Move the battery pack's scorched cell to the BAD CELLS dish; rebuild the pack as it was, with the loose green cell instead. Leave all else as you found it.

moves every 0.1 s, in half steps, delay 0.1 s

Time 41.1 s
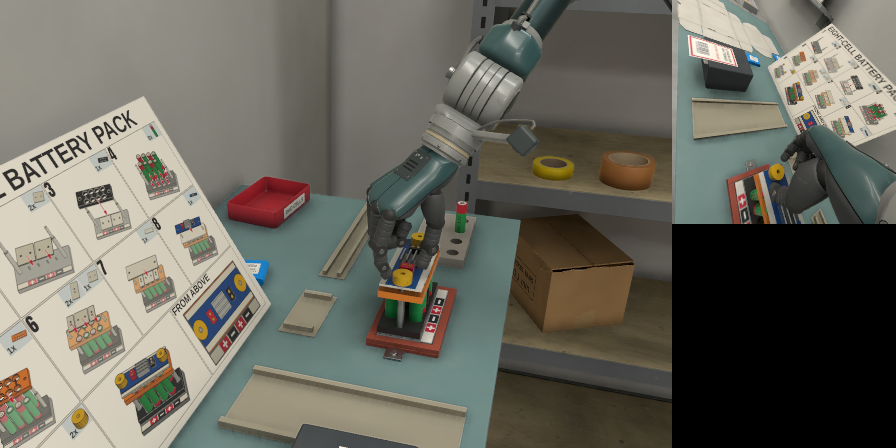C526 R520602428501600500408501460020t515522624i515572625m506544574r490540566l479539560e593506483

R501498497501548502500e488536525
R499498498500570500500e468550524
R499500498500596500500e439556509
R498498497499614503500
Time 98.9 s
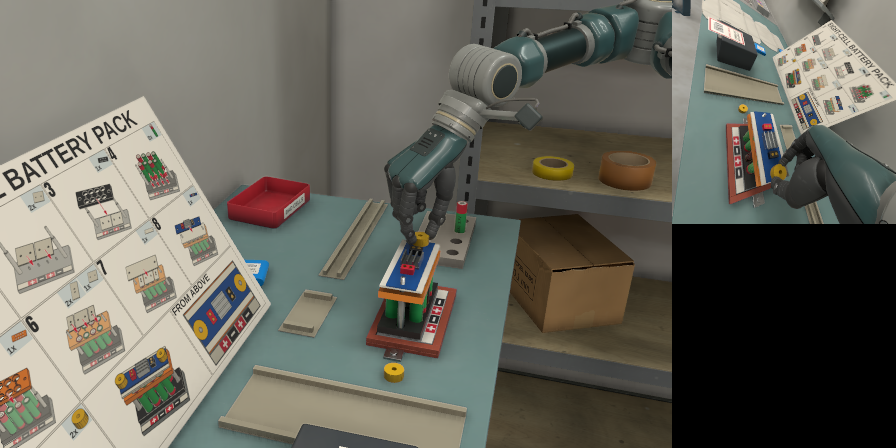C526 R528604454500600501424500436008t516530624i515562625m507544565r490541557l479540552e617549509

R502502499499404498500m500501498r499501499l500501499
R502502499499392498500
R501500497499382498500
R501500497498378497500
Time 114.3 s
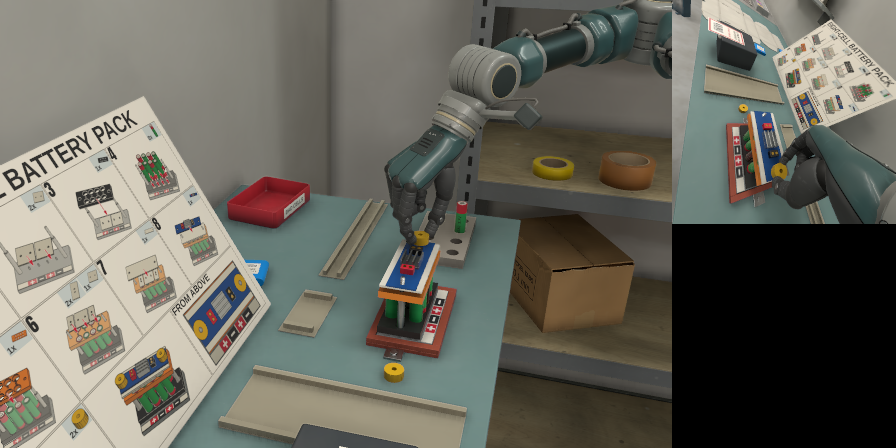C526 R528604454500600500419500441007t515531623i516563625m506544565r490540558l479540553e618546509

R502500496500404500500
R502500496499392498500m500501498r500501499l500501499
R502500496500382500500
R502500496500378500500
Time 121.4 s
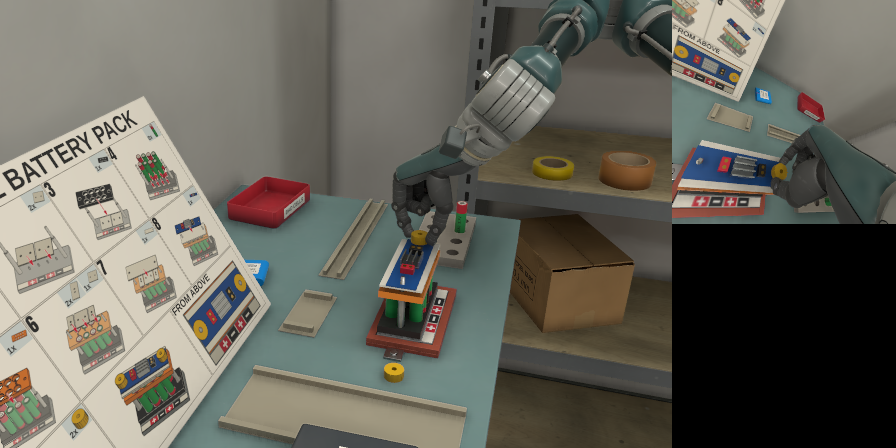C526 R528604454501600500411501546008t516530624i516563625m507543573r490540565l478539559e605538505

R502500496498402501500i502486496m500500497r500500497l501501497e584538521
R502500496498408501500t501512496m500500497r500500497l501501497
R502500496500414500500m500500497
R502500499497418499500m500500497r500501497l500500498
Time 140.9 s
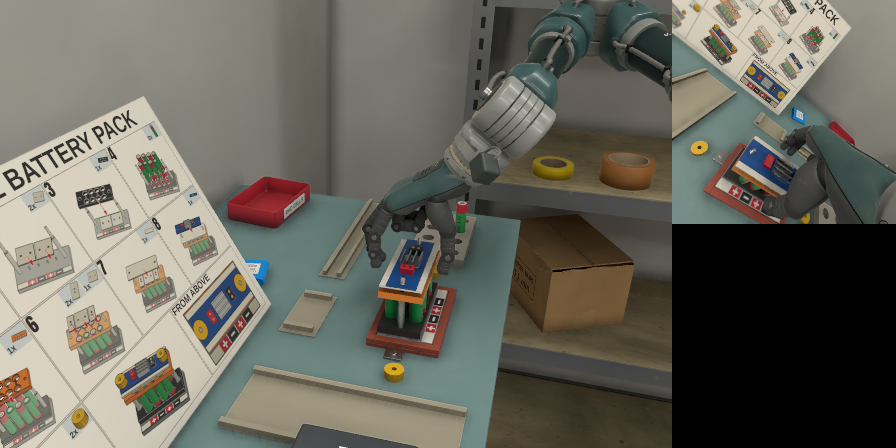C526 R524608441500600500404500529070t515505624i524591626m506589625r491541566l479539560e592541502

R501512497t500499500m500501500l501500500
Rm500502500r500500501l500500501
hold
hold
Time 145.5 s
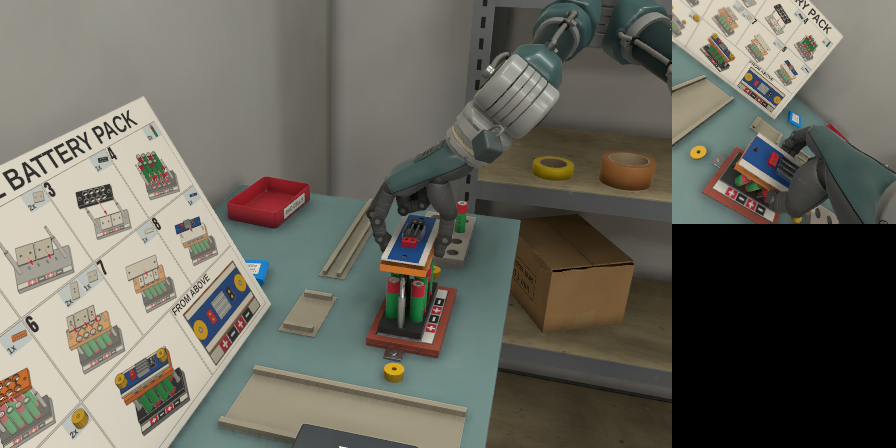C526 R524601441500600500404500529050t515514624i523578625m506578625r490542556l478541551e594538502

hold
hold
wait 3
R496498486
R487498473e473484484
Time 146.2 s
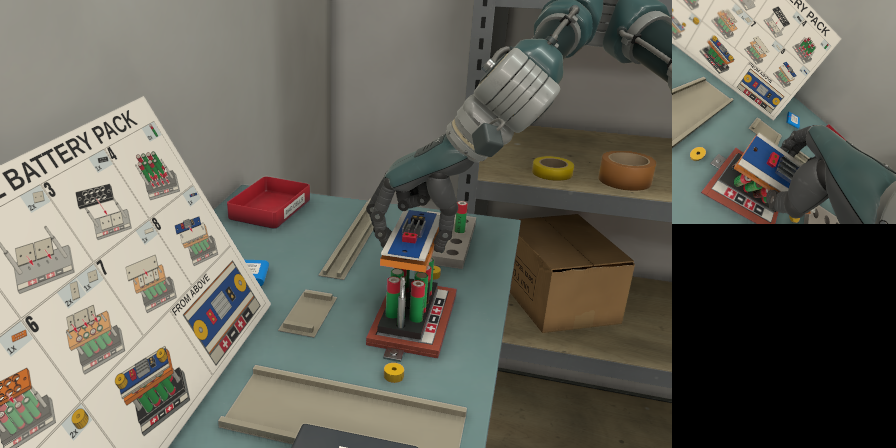C526 R524600441500600500404500529050t515514624i523578625m506578625r490542556l478541551e594537502

R473498448
R462498429
R454498413500502500500
R451498405e406482428
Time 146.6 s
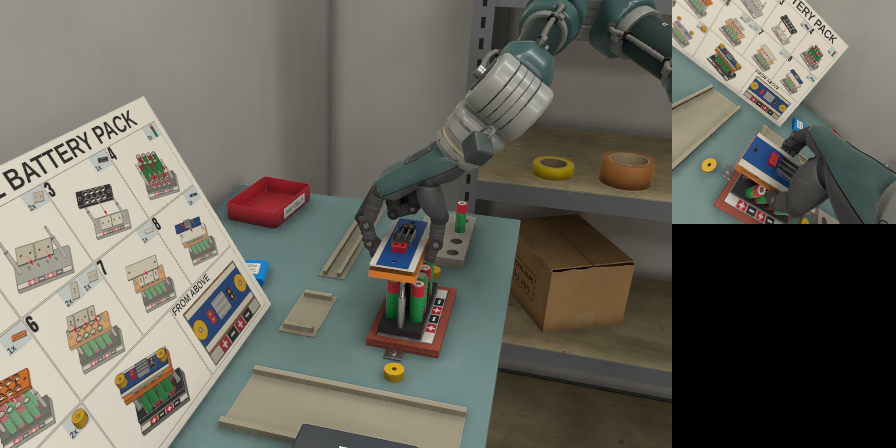C526 R519600432500600500404500529050t515514624i523578625m506578625r490542556l478541551e583534496

R449498402
R449498402
R449498402
R450502406e433502417
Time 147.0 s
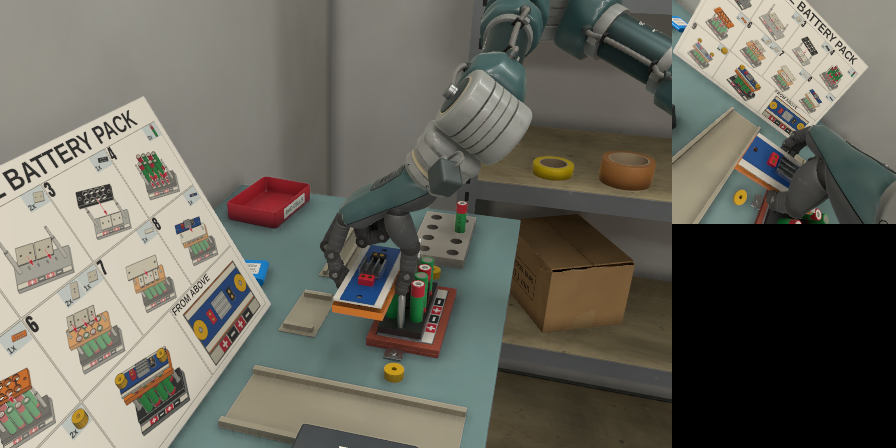C526 R509600413500600500405500530050t515514624i523578625m506578625r490542556l478541551e564531480

R458512418e445506424
R467530436e455514436
R478550457
R488566474
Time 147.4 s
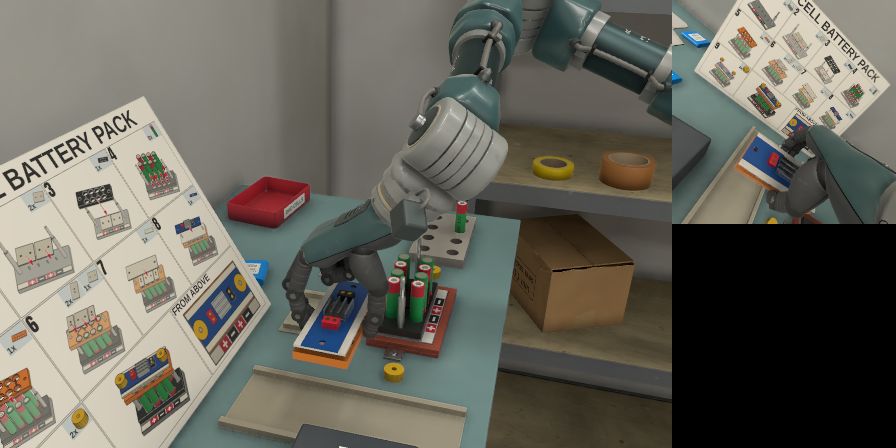C526 R500603396501600500405501530050t515514624i523578625m506578625r490542556l478541551e552533464

R497578488
R499578496
R501562497
R502544499t500522496r500501499e492524496
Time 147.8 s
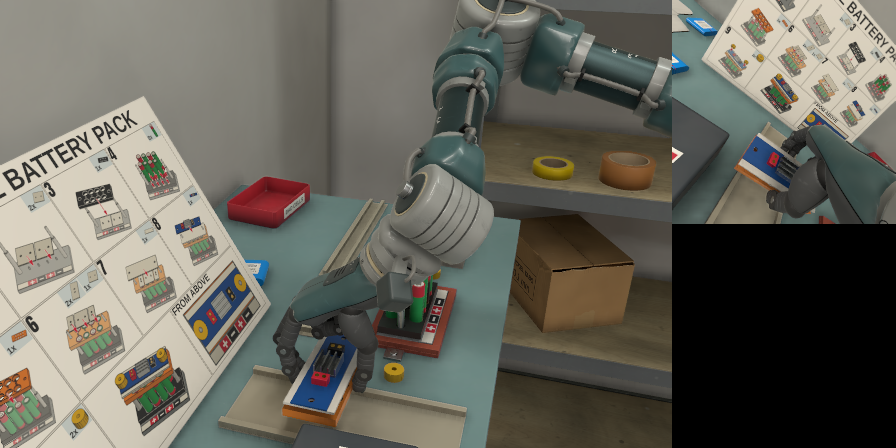C526 R498618393501600500405501530050t515514624i523578625m506578625r490542556l478541551e547542460

R502528499e495514496
R502518499e496510493
R502508499
hold
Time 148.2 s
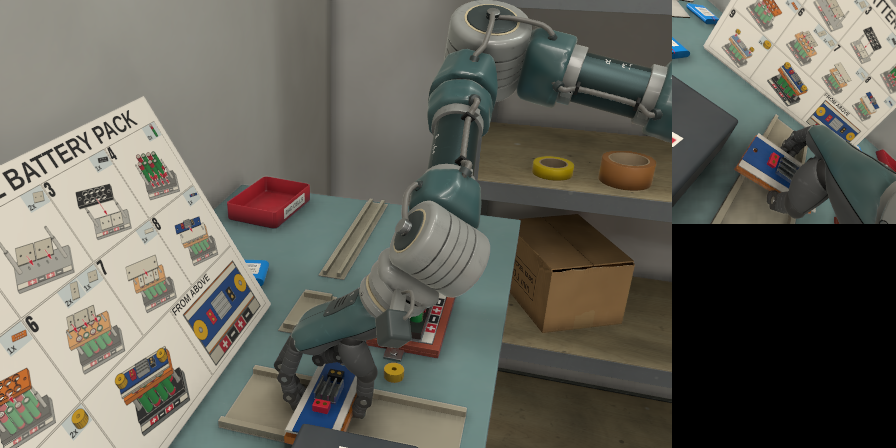C526 R498625393500600500405500530050t514513624i523578625m506578625r490543556l478541551e546546459

hold
R501500497500498500500t501511499i500494500m500494499
R501500497500496500500t501500500i500499500m500499500
R501500497501498502500t500499500i500501500m500501500
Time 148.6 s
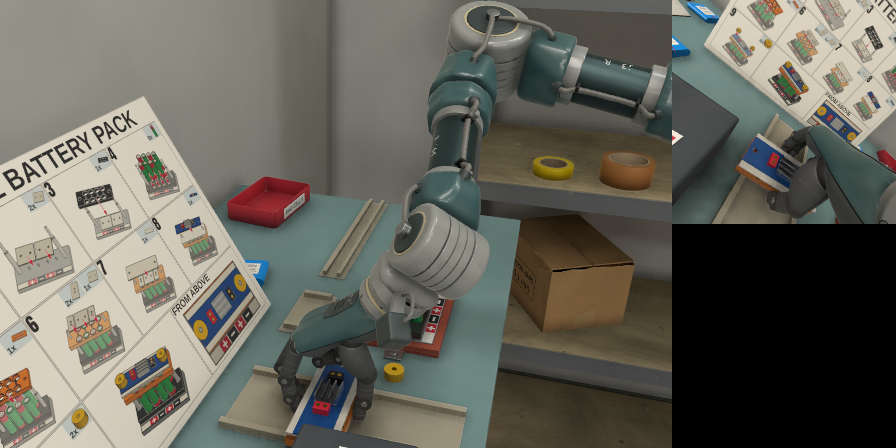C526 R498625393500600500404500529050t514513624i524578625m506578625r490543556l478541551e546546459

R503500498501502502500t500499500i500502500m500502500
R503500498500504500500t500499500i500503500m500503500
R501498497t500498500i500503500m500503500
R499490498t500493500i500508500m500508500r500500503l500500502
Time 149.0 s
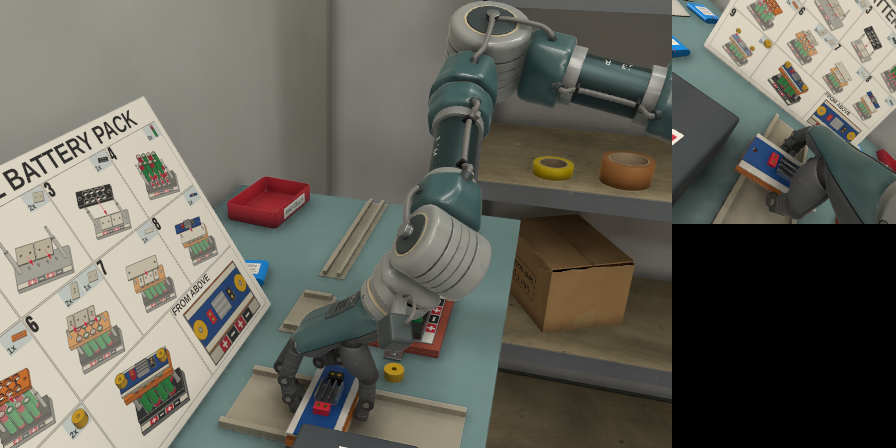C526 R498625393500600500405500530056t514511624i524581625m506581625r490543556l478541551e546546459

R502478499t500492500i500510500m500510500r500499503l500499503
R502460499t501494500r500498507l501498506
R502450499r500500504
R501454497r500500503l500500503
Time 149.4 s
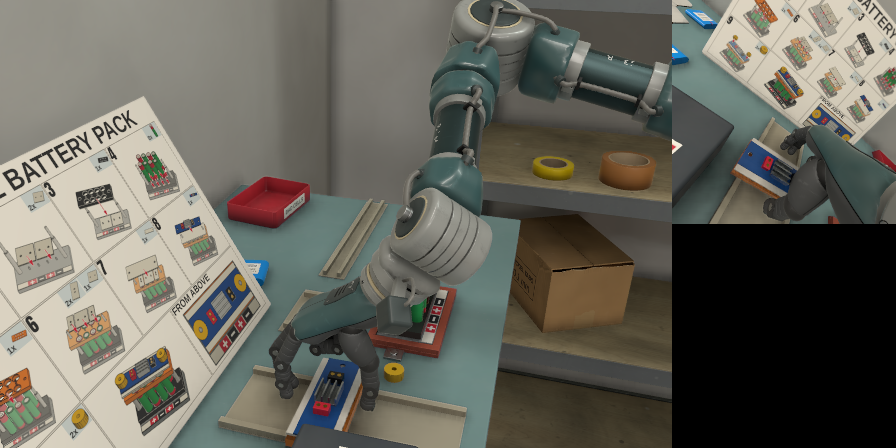C526 R498619393500600500405500530074t515503624i524591625m506591625r490541562l479539557e547542460

R503468498r500500502l500500502e506476498
R502482496r500500502e503486498
Rr500500502
Rl501500501
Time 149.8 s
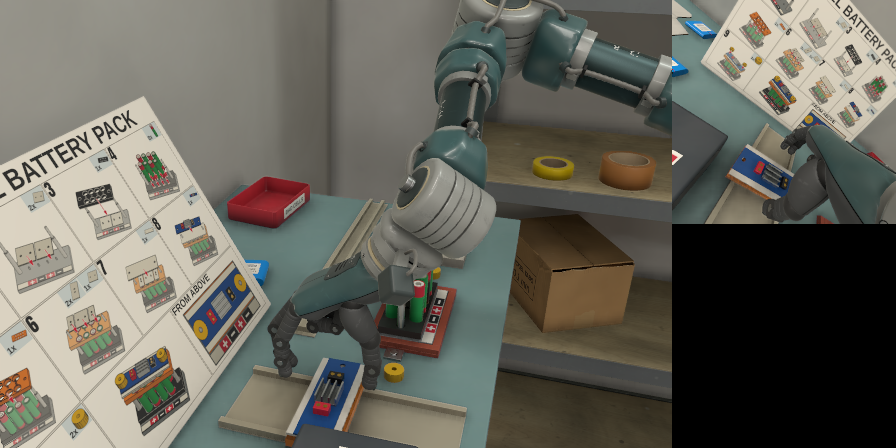C526 R498614393500600500405500530074t515502624i524591625m506591625r490541564l478539559e548539460

Rr500499501
Rr500499501
R502500499r500499501
hold
R502502499
R502502499
hold
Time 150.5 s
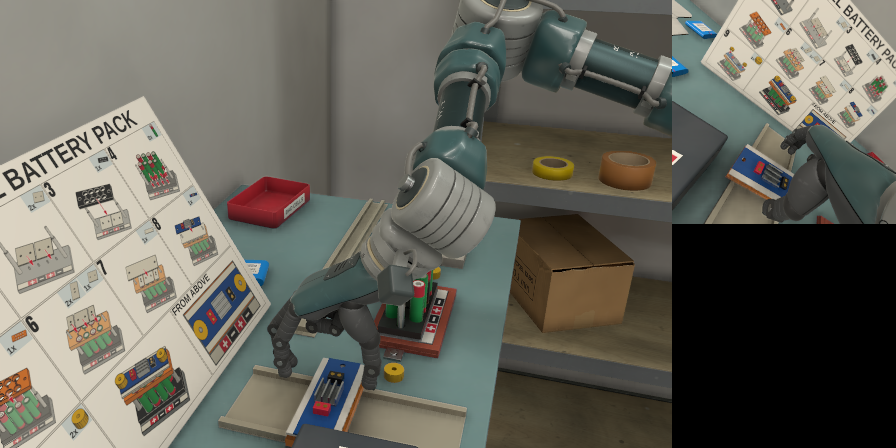C526 R498614393500600500405500530074t515502624i524591625m506591625r490540566l479539559e548539461

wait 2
Ri500501500m500499500
Rt500497500i498505500m499486497
Rt500492500i495510500m499465482
Rt500488499i493512498m499459463
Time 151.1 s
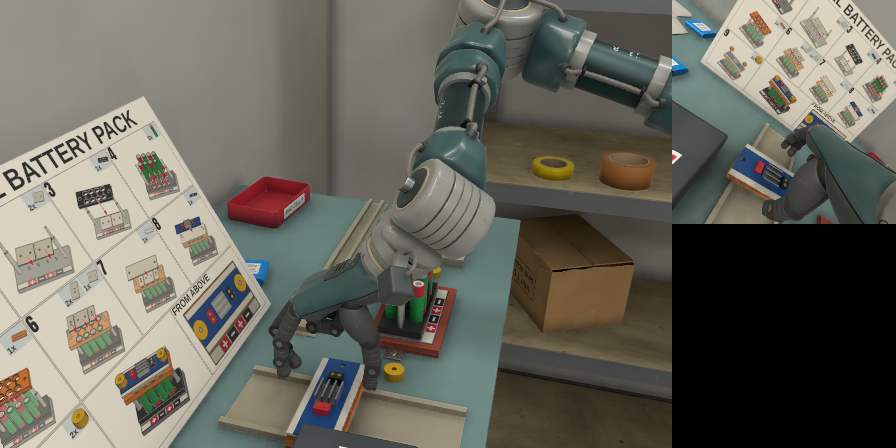C526 R498614393500600500405500530073t515500624i522595626m506581623r490540566l479539559e548539461

Rt500489499i494508498m501471456
Ri498504499m500488474
Ri498502500m501497491
Ri499500500m501499495
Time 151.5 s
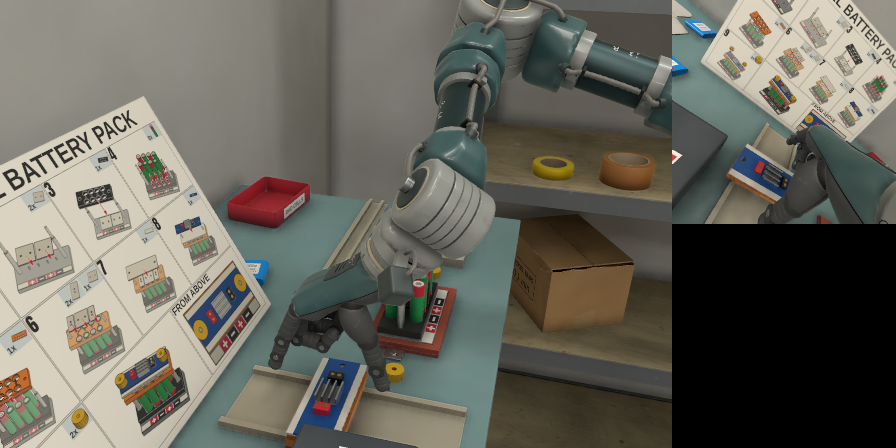C526 R498614393500600500405500530072t515488623i516606624m506544579r490540566l479539559e548539461

hold
R502492499t500510501i500496501
R502478499t500516502i500490502m500500499
R504458502t500515501i500488501
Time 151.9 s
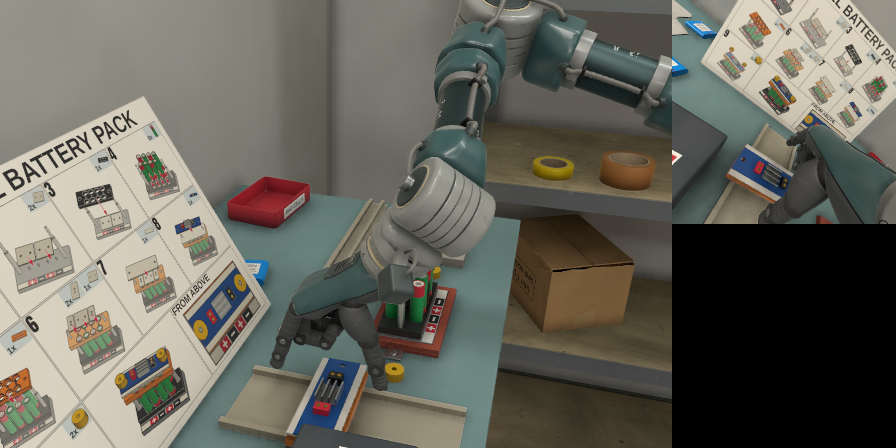C526 R498614393500600500405500530064t515494624i515602625m507544575r490540566l479539559e548539461

R507438507500496500500t500512500i500487500
R518430524500490500500t500511500i500489500e534460537
R532442548500482500500t500513500i500489500e552466564
R549462573500474500500t500512500i500488500e572484594
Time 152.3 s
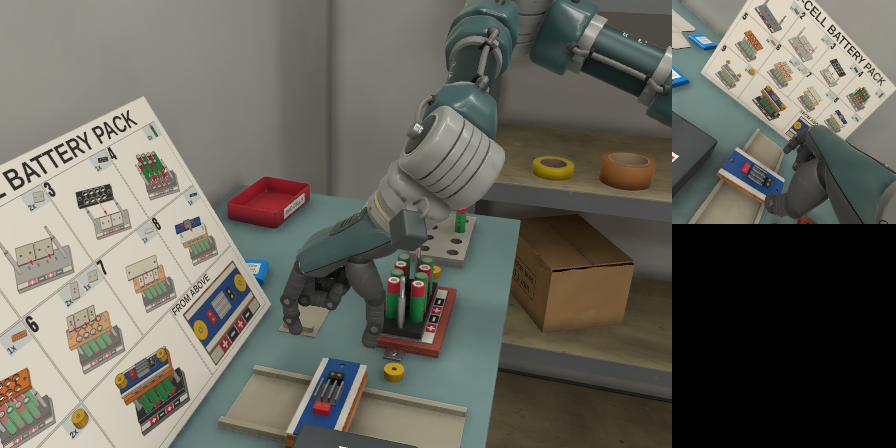C526 R500602397500600500403500526039t515510625i515586626m506544575r490540566l479539559e552533465

R561482592500468500500t500510500i500489500e591504612
R567494602502464499500t500508500i500488500e609514617
R569500603501462497500t500508500i500492500e625526616
R569502603501462497500t500504499i500494499m500500499e637538606
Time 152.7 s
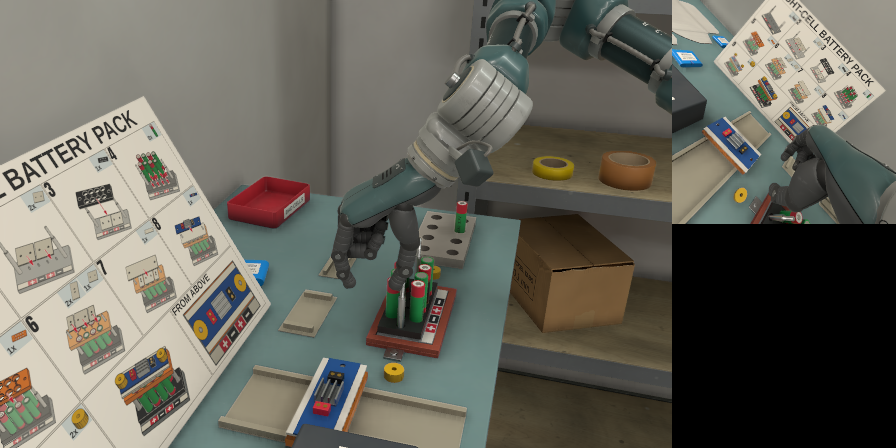C526 R512598416500600500400500503019t515523625i515571626m507544574r490540566l479539559e570532486

R569502603499462498500t500500499i500497500m499500500e652542591
R564504597500464500500t500501500i500498500
R554508582500468500500t501509498i501491498m500500499r500500498l500500499
R539518556502478499500t500500501i500499500m501500500r500501500l500499500
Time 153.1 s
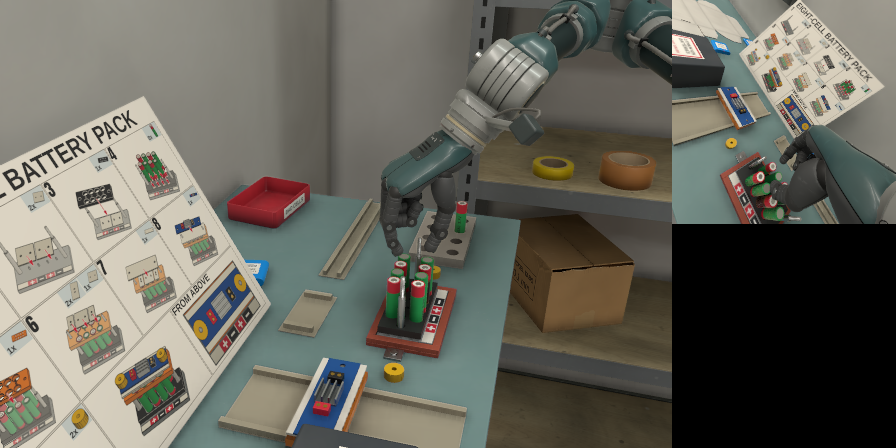C526 R525599437499600499403499478014t515526624i515567625m506543574r490540566l479539559e599540504

R519526528502488499500t500501500i500498500r500500501
R504524507t500508498i501492498m500500498r500500499l500500499
Rt499500500i499502500m499500501r500500501l500500501
Rt500497501l500500501
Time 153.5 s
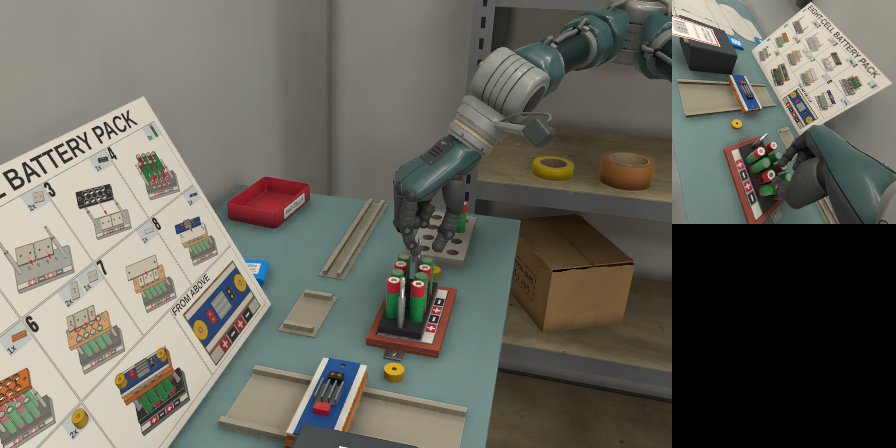C526 R528603442500600500405500470003t515533623i516559624m506543573r490540565l479539559e610546508

R503498498r500500501
hold
Rt500499500
R501500497
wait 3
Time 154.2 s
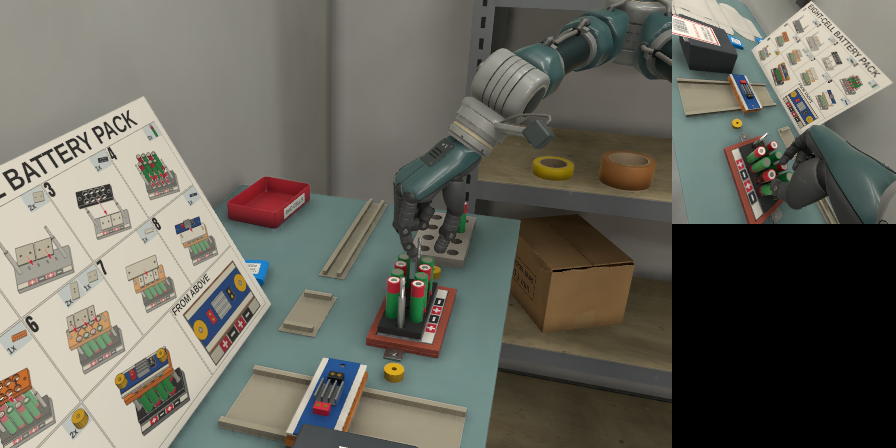C526 R529603442500600500405500470012t515528624i515565625m506543575r490540566l479539560e610546508

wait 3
R499506496
R501514494
R501524494
R501526497
R501524497
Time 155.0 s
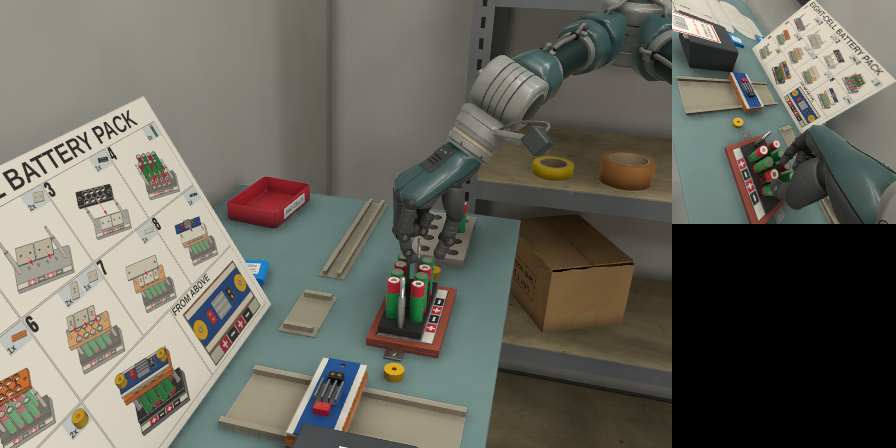C526 R529607442500600500404500470012t515528624i515565625m506543575r490540566l479539560e609548508

R501518497
R502510496
hold
hold
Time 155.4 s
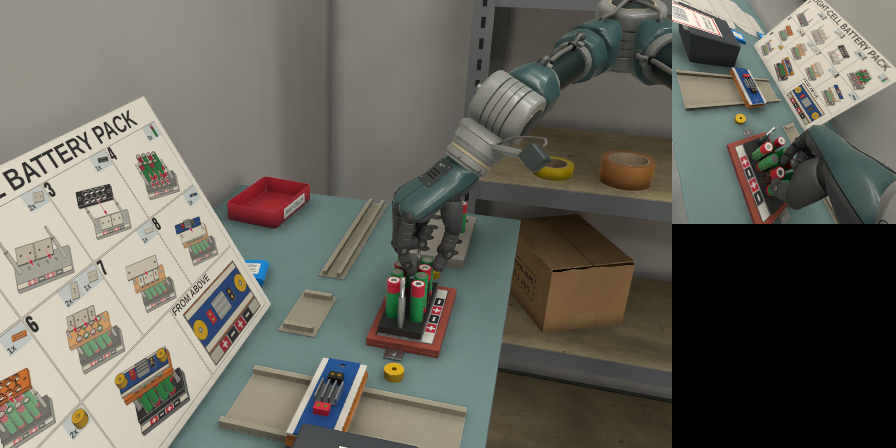C526 R529610442500600500404500470012t515528624i515565625m506543575r490540566l479539560e609549508

hold
Rt500505500i500496500
hold
Rt500505500
Rt500504500i501496500
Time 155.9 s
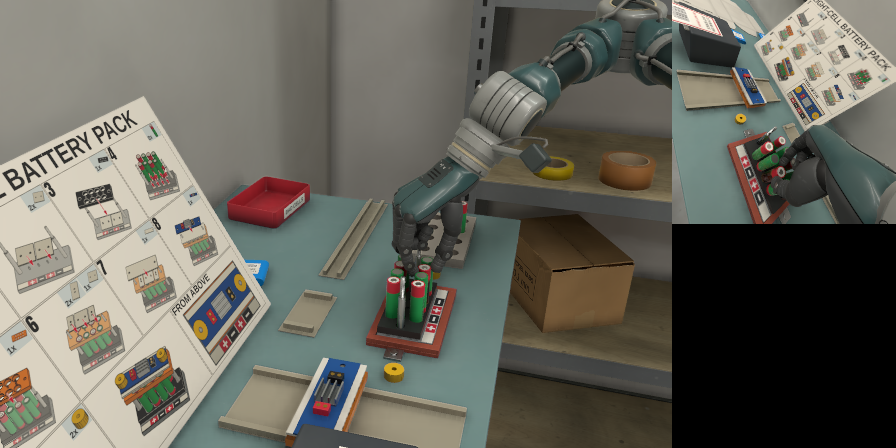C526 R529610442500600500405500470007t515531624i515562625m506543575r490540566l479539560e609549508

R501500497t500499500
Rt500503499i500498499m500500499
Rt501509497i501493497m500500498r500500498l500501498
Rt501515495i501489496m500500497r500500497l501500497
R501498497t501515495i502488496m500500497r500500497l501501497
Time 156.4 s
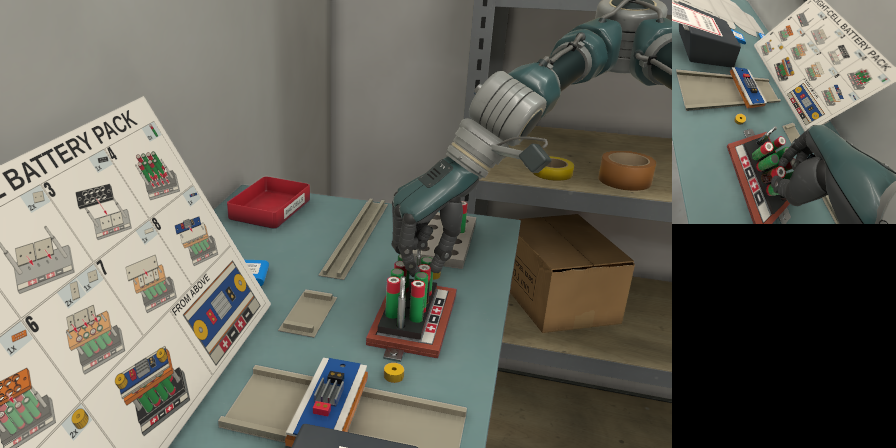C526 R529610442500600500404500470005t515532624i516561625m506544574r490540566l478539559e609549508

R501494497t501513496m500500497r500500497l501501497e506490501
R501490497m500500497r500500497
R501488497m500500497r500500497l500500498
R502490496m500500497r500500497l500500498
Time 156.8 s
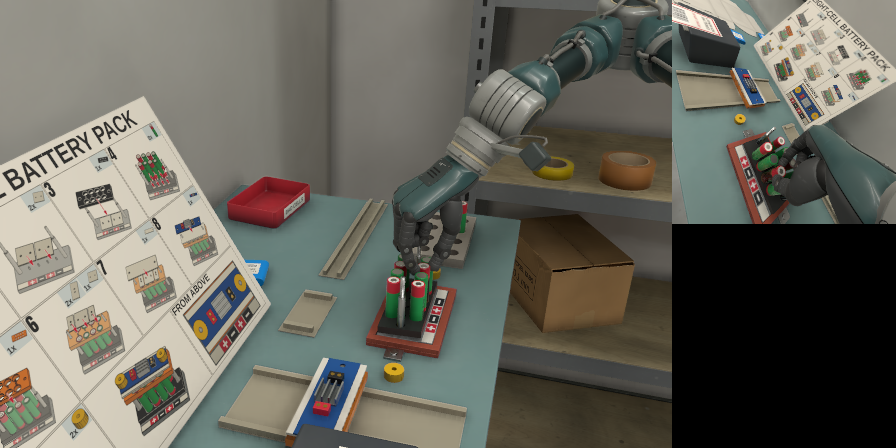C526 R528609442500600500404500470004t515534624i516561625m506544570r490540562l479540555e609548508

R502490499
R501490497m500500497r500501497l500501498
R501488497
R502480496m500500497l500501498
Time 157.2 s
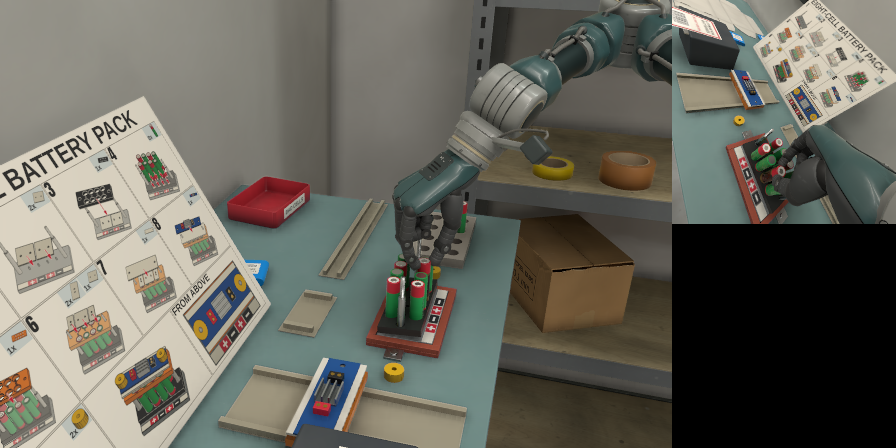C526 R528607442500600500405500470004t515534624i516561625m506544567r490540558l479540553e609547508

R503464498m500500497r499501499
R501442497
R501424497
R496418505500502500500t502513496m500501499r500501499
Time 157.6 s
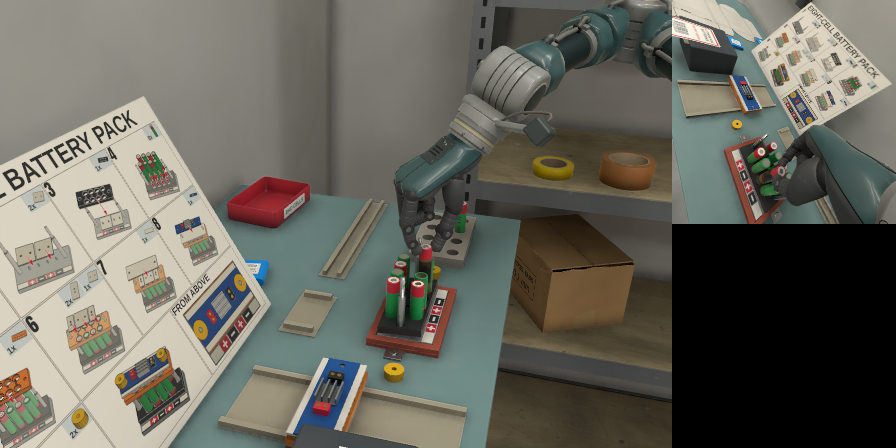C526 R529601442500600500405500470004t515534624i516561625m506544563r490542557l478541551e610545508

R489424517500504500500
R476446540500508500500e511488498
R459472568500516500500e510496501
R449492589500520500500e506506501
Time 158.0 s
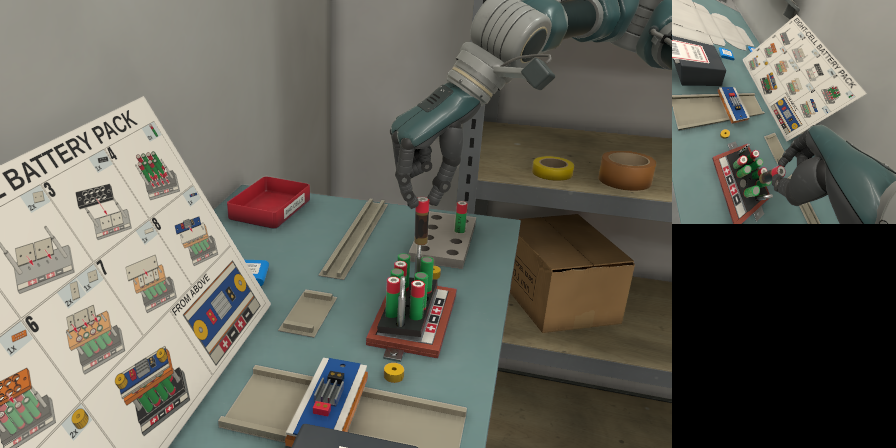C526 R526586446500600500404500473004t516534624i516561625m506545562r490542556l478541551e612541507

R444500597500522500500e501508502
R444502597502522499500
R444498597502522499500
R446498596503522501500
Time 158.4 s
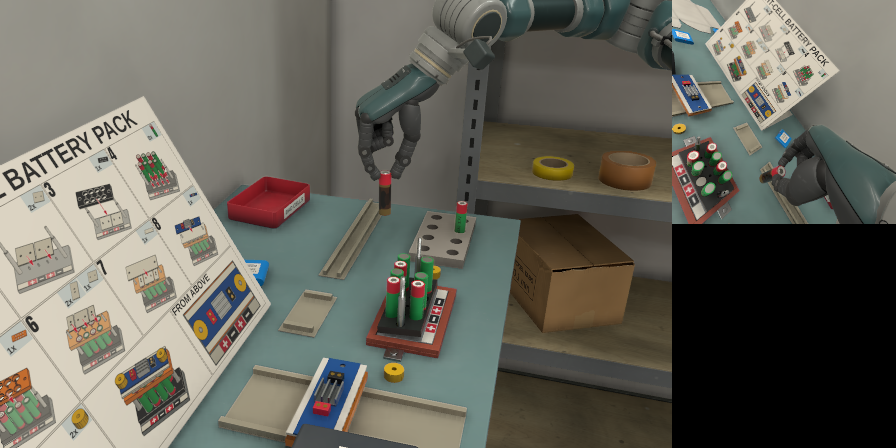C526 R515585465500600499401500487004t516534624i516561625m506545562r490542556l478541551e612542507

R446498596501522502500
R443498595501522502500e472498494
R443498595501520502500e466492492
R443498595501520502500
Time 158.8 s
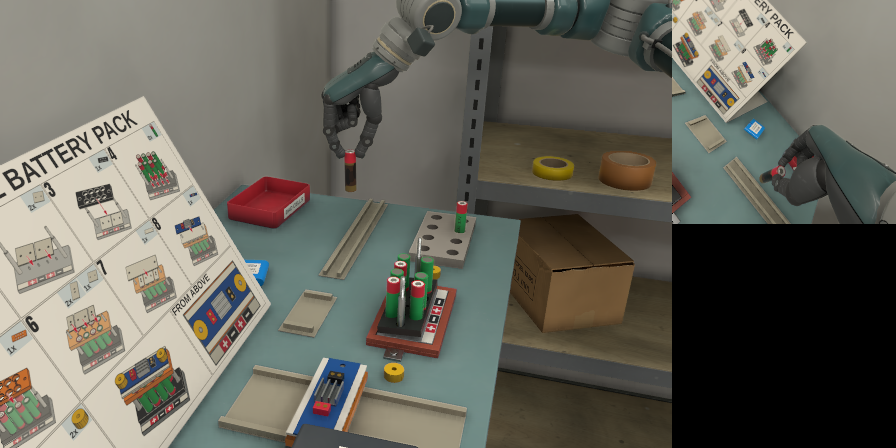C526 R503585486501600499400501503004t516534624i516561625m506545562r490542556l478541551e607542507

R446498596501522502500
R444498597503522501500
R444498597503522501500
R443498595503522501500
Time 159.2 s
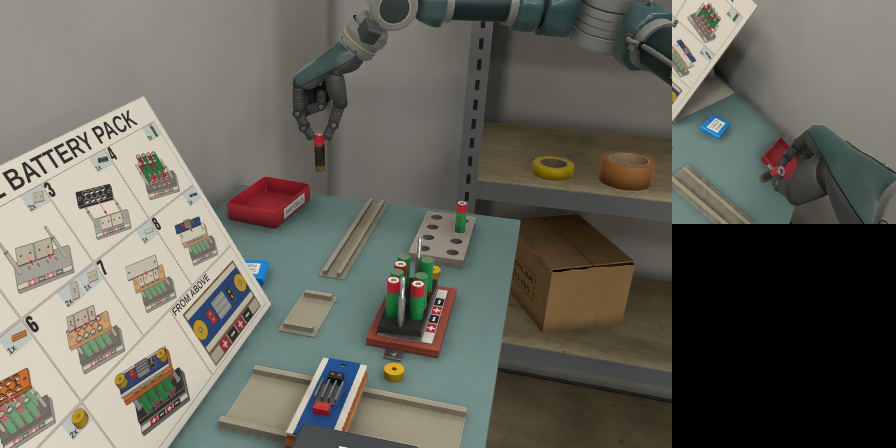C526 R490585508501600500402501519004t516534624i516561625m506545562r490542556l478541551e595542503

R445498594501522502500
R449502586501520502500
R456512575501518502500
R465526556503514501500
